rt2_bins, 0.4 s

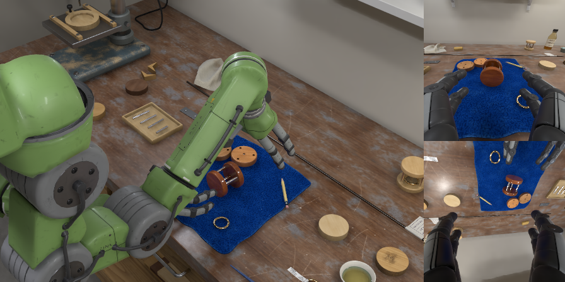R 562 -120 250, 40 21 -89, -15 98 16, 126, tips 18 -74 147, 18 74 147, -18 74 147, -18 -74 147. L 477 -6 82, 97 -4 -24, -4 -100 0, 99, tips 18 57 147, 18 -57 147, -18 -57 147, -18 57 146. Camera -135 -772 1040, 50 58 -64, 75 -66 0

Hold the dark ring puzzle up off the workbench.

0 128 128 128 128 128 128 0 128 128 128 128 128 128 128 128 128 128 128 128 145 131 116 128 128 128 89 128 119 128 128 136 128 128 136 128 128 121 128
